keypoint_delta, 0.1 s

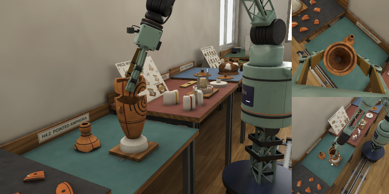R -80 210 1012, -42 91 -5, -13 0 99, 133. Base. Camera 1235, -1 26 97, 100 5 0

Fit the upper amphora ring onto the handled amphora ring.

R499513501500501510502501491 B500500500
